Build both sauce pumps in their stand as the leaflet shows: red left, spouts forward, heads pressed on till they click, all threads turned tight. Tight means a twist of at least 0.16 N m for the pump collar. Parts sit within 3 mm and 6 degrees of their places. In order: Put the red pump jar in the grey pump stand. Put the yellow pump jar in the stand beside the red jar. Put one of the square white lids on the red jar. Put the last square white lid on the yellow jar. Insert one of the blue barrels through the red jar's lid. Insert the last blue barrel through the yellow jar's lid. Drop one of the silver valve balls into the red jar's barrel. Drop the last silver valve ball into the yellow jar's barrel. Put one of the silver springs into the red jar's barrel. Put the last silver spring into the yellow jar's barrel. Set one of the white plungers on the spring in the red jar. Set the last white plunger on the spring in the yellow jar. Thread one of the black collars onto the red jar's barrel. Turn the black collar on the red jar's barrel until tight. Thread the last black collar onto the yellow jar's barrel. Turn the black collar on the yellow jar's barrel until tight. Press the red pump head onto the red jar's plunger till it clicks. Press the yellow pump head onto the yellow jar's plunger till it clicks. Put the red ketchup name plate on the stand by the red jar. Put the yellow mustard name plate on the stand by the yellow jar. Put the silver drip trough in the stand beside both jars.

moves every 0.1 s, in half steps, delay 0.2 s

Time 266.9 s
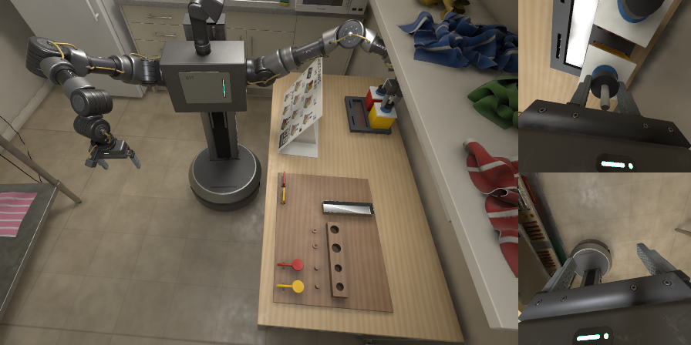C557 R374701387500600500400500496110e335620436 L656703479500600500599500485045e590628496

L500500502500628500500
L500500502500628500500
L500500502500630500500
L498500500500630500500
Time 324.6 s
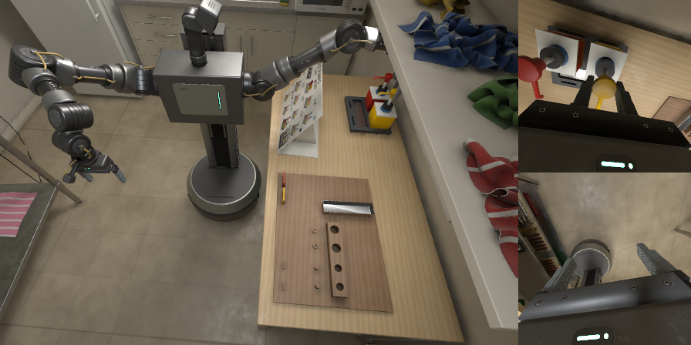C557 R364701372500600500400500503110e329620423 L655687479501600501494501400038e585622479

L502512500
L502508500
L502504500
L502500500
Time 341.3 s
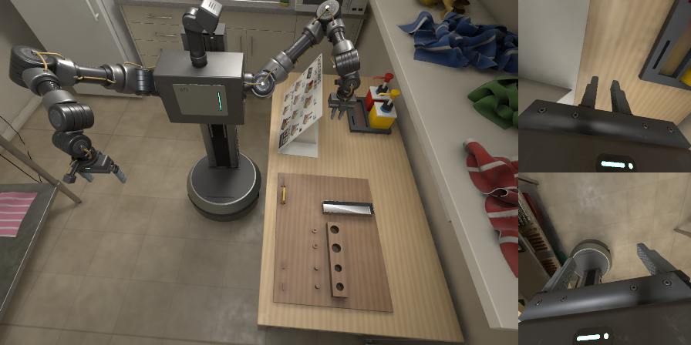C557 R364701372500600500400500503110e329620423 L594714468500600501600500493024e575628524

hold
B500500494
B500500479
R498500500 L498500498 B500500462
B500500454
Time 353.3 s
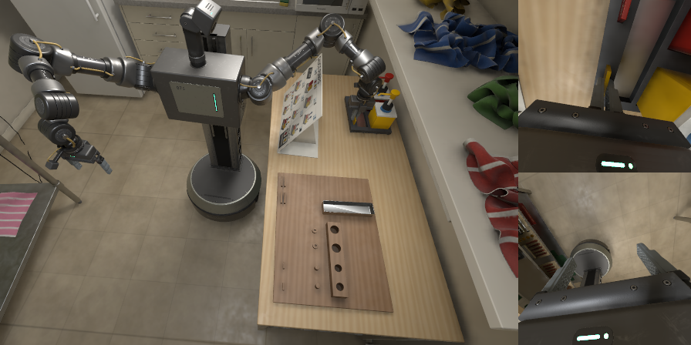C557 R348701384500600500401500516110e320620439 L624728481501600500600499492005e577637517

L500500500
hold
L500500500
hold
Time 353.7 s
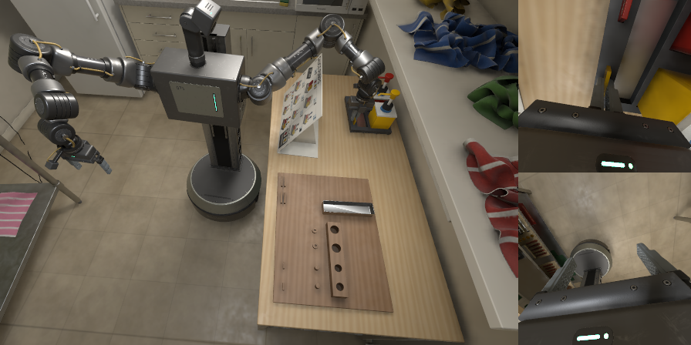C557 R348701384500600500401500516110e320620439 L624729481501600500600499492005e577638517

hold
hold
L500500500500500500515
hold
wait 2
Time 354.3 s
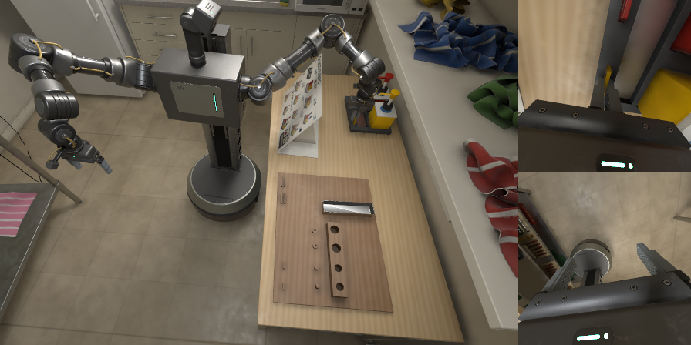C557 R348701384500600500401500516110e320620439 L624729481501600500600499492005e577637517

hold
L500492500
L500482500
L498470500
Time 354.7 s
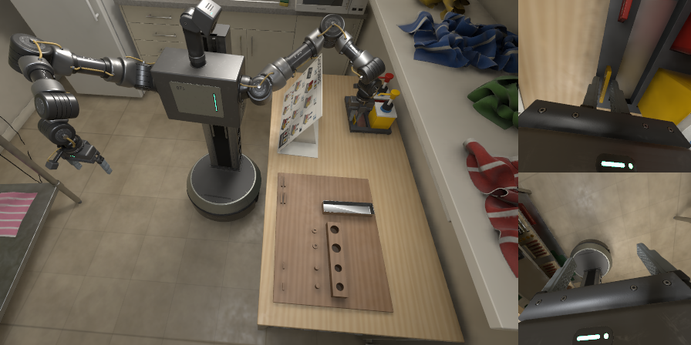C557 R348701384500600500401500516110e320620439 L624729481501600500600499492020e577638517

L498464500
L488466501
L476472502
L470482504
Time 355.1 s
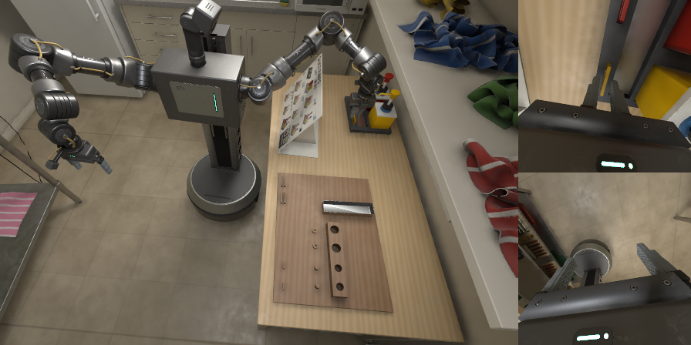C557 R348701384500600500401500516110e320620439 L623722481501600500600499492020e575633516

L476486502
L484492502
hold
hold
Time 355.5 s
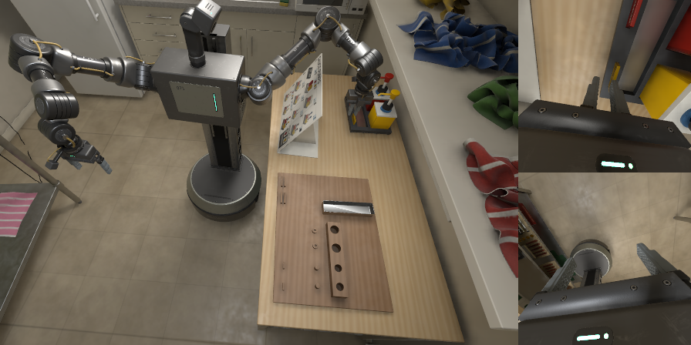C557 R348701384500600500401500516110e320620439 L618719482501600500600499492020e571631519

hold
B500500503
B500500514
B500500531
R502500500 L503500503 B500500543
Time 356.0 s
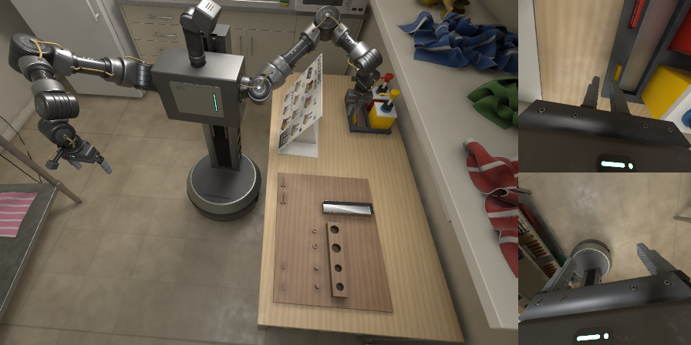C557 R349701383500600500401500516110e321620437 L618719483501600500600499493020e571631521

R504498499 B500500543
B500500531
L498500498
R494502501 L498498496
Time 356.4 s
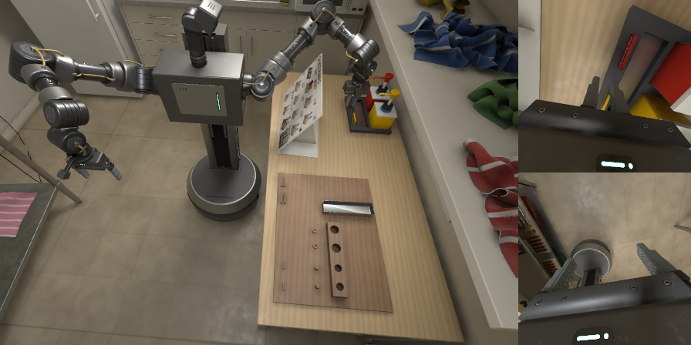C557 R363700374500600500400500504110e329620424 L619719503501600500600499504020e568631535

L498498496
hold
hold
hold
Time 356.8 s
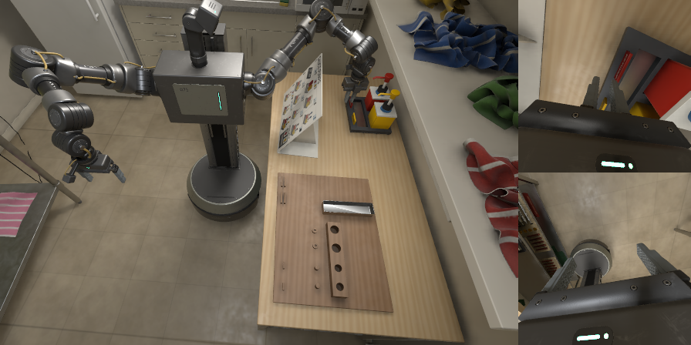C557 R363701373500600500400500503110e329620424 L619719505501600500600499505020e568631535

hold
hold
L498480496e499504504
L499464490500500500503e499502504
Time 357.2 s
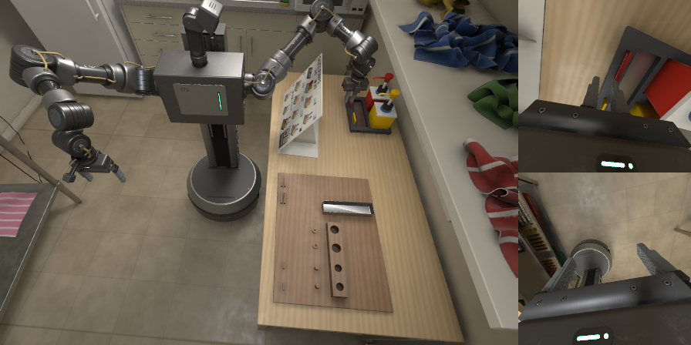C557 R364700373500600500400500503110e329620424 L619719504501600500600499505020e568631535

L495460476500502500500e499488492
L494470465500508500500e500474480
L491484459500514500500
L490492453500522500500
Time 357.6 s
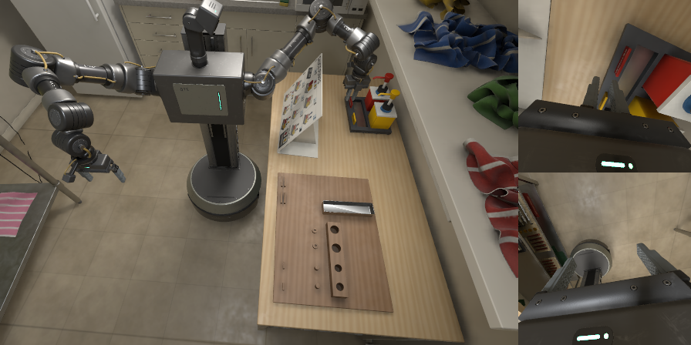C557 R364700373500600500400500503110e329620424 L619714502501600500600499505022e567631535

L487500431500530500500
L482502403500536500500
L478502386500540502500
L477502378500540502500
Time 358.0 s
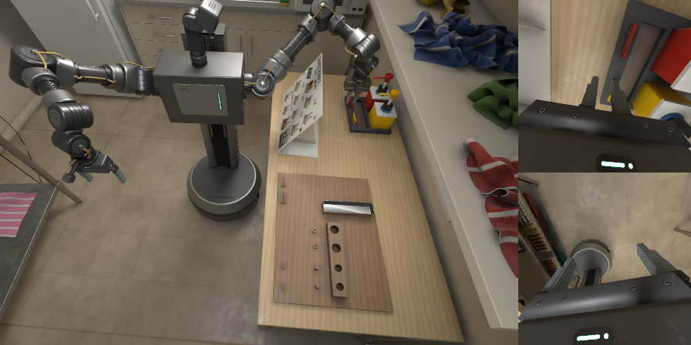C557 R363701373500600500400500503110e329620424 L617712493501600500600499491023e569627531

L477502378500542500500
L477502378500542500500
L477502380500542500500
L475502378498540500500
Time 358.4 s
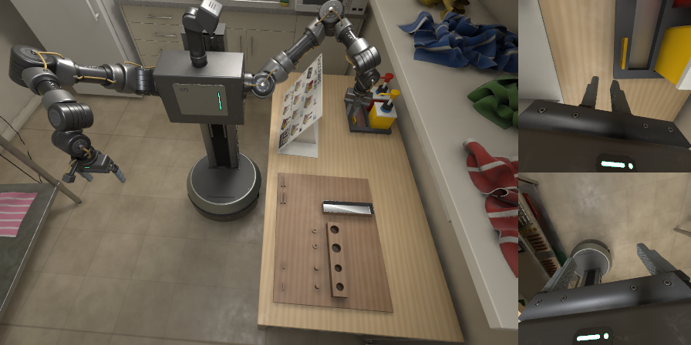C557 R363701373500600500400500503110e329620424 L612712470501600500594500465023e577626518

L477502378498540500500
L477502378498542500500e537516407
L477502378500542500500e532518401
L477502378500542500500
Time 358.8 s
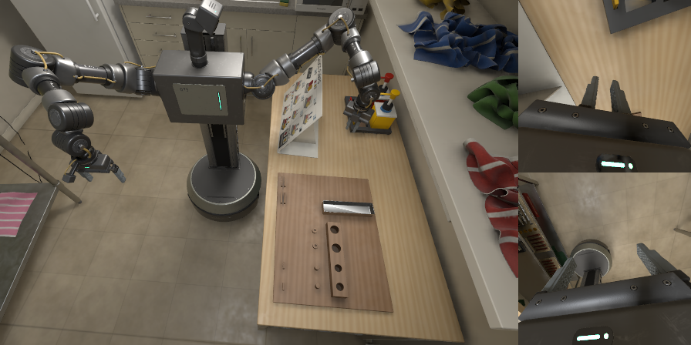C557 R364701373500600500400500503110e329620424 L608713446501600500580499441023e584627502

L477502378500542500500
L475500378498542500500
L477500380498540500500
L477500380498540500500
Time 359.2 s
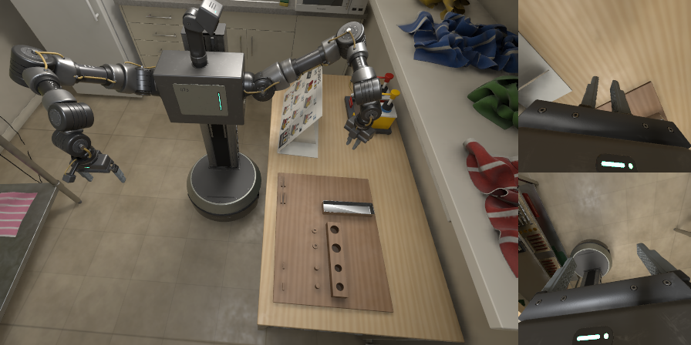C557 R364700373500600500400500503110e329620424 L604713423501600500560500420023e589629481

L477502380500542500500
L477500376498542500500
L477500376498542500500
L479498380498540500500
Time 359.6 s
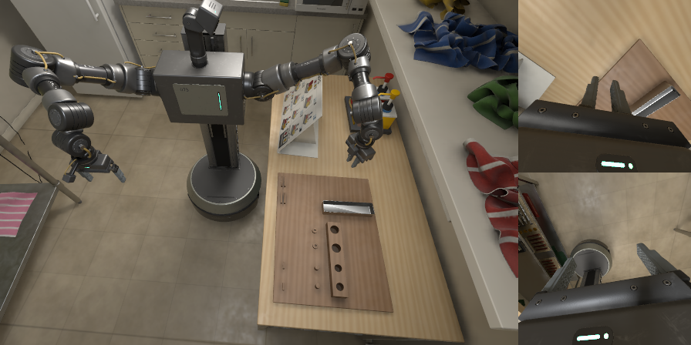C557 R364700373500600500400500503110e329620424 L599714400500600501536501407023e585627458

L480500390498538498500
L482500405498534498500
L488500433498528500500
L493500459498520500500
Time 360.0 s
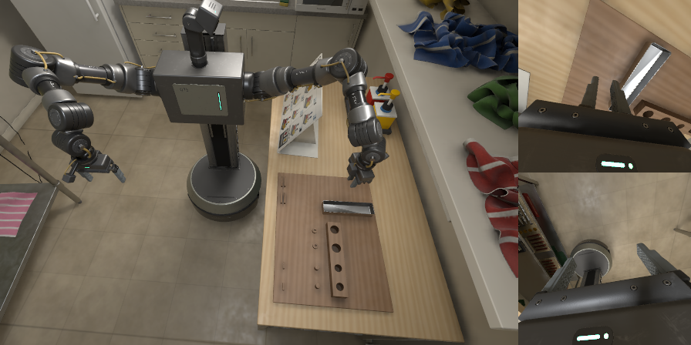C557 R363701373500600500400500503110e329620424 L595714377500600501510501401023e575626435

L497514472498512500500
L497530474
L498540482
L499534490
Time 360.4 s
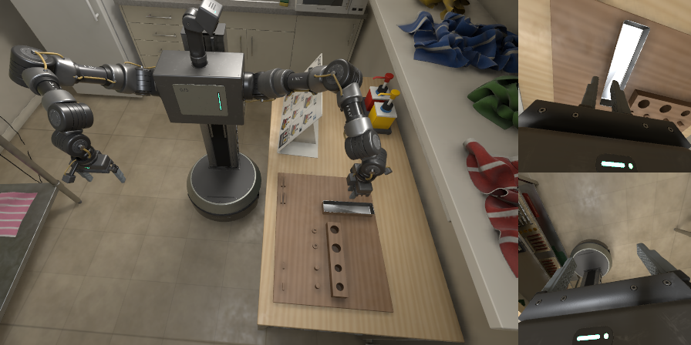C557 R363701373500600500400500503110e329620424 L592715366500600500495500400023e569628426

L500524498
L500512502
L500504502
hold
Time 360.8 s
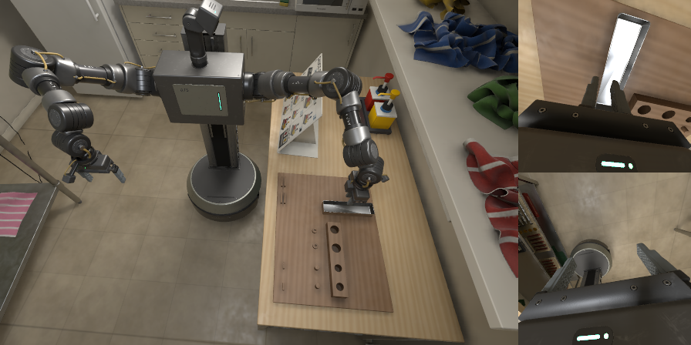C557 R364701373500600500400500503110e329620424 L592722364500600500495500400023e570632423

hold
L502512502
L503522506500500498500
L503530506
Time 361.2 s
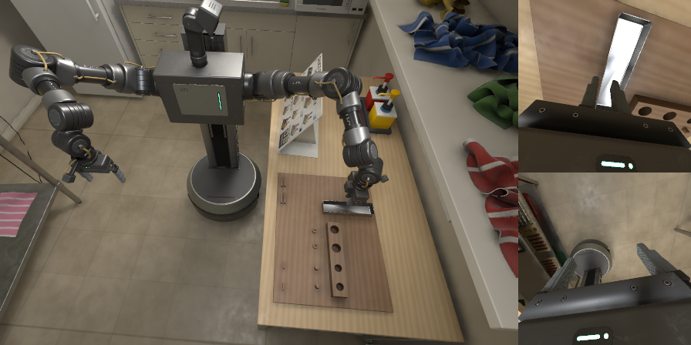C557 R363701373500600500400500503110e329620424 L592723364500600500495500400023e570632423

L502526502
L502520500
L500512500
hold
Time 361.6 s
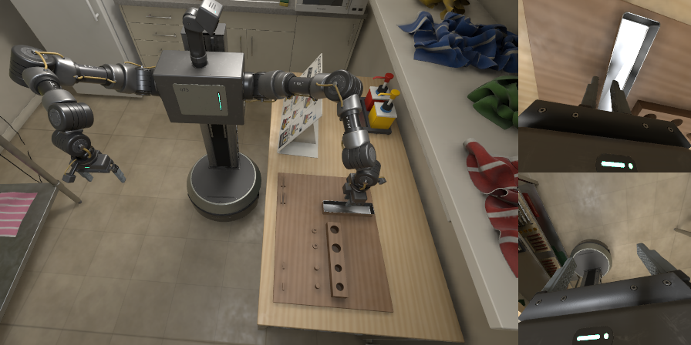C557 R364701373500600500400500503110e329620424 L593728365500600500495500400023e571635423

hold
hold
L500500500500500500477
hold
hold
